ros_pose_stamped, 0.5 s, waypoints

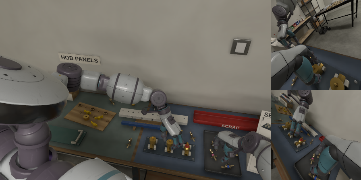R 689 -323 98, 3 12 -99, 70 70 11, 28, tips 21 24 153, 22 91 155, 9 54 93. L 650 -83 56, 1 2 -100, 23 97 2, 40, tips 21 -28 153, 33 -88 154, 8 -88 154. Base. Camera -62 -386 954, 66 47 -59, 56 -82 -3
right_pose: {position: {x: 0.6887, y: -0.3227, z: 0.0977}, orientation: {x: -0.379, y: -0.923, z: -0.061, w: 0.010}}
right_gripper: {position: 0.0280}
right_thumb: {thumb_x: 0.0211, thumb_y: 0.0245, thumb_z: 0.1534}
right_index: {index_x: 0.0217, index_y: 0.0915, index_z: 0.1546}
right_middle: {middle_x: 0.0088, middle_y: 0.0544, middle_z: 0.0927}
left_pose: {position: {x: 0.6497, y: -0.0826, z: 0.0562}, orientation: {x: 0.113, y: 0.994, z: 0.011, w: 0.002}}
left_gripper: {position: 0.0400}
left_thumb: {thumb_x: 0.0214, thumb_y: -0.0277, thumb_z: 0.1533}
left_index: {index_x: 0.0333, index_y: -0.0880, index_z: 0.1542}
left_middle: {middle_x: 0.0085, middle_y: -0.0882, middle_z: 0.1542}
base: {forward: 0.0000, left: 0.0000, turn_left: 0.000}

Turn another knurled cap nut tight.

right_pose: {position: {x: 0.6888, y: -0.3232, z: 0.0979}, orientation: {x: -0.379, y: -0.923, z: -0.061, w: 0.010}}
right_gripper: {position: 0.0275}
right_thumb: {thumb_x: 0.0212, thumb_y: 0.0253, thumb_z: 0.1530}
right_index: {index_x: 0.0216, index_y: 0.0908, index_z: 0.1546}
right_middle: {middle_x: 0.0088, middle_y: 0.0546, middle_z: 0.0928}
left_pose: {position: {x: 0.6480, y: -0.0833, z: 0.0570}, orientation: {x: -0.164, y: 0.986, z: 0.003, w: 0.006}}
left_gripper: {position: 0.0397}
left_thumb: {thumb_x: 0.0214, thumb_y: -0.0278, thumb_z: 0.1534}
left_index: {index_x: 0.0339, index_y: -0.0883, index_z: 0.1539}
left_middle: {middle_x: 0.0095, middle_y: -0.0882, middle_z: 0.1542}
base: {forward: 0.0001, left: 0.0000, turn_left: 0.000}
